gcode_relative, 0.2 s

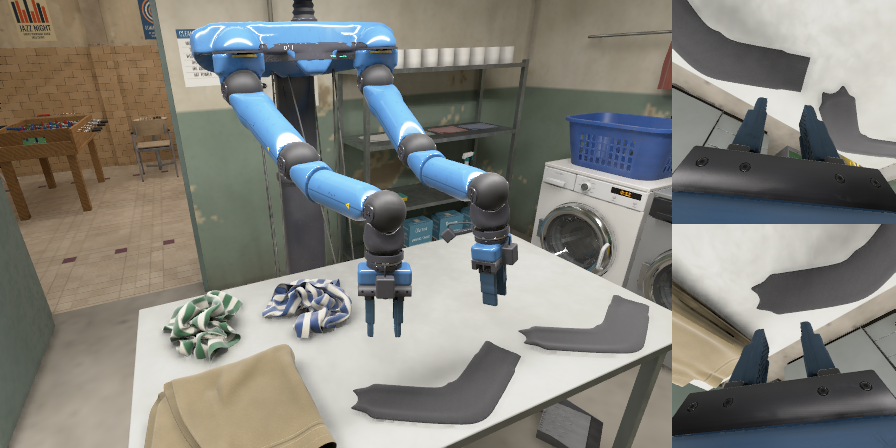R 757 -119 1007, 16 -8 -98, 44 90 0, 39. L 756 147 1007, 16 8 -98, -45 89 0, 40. Base. Camera 1282 -418 1476, -86 34 -39, 38 92 -3

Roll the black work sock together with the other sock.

T1 G91 G1 X0.2 Y0.1 Z-3.0
T2 G91 G1 X0.2 Y-0.2 Z-3.3
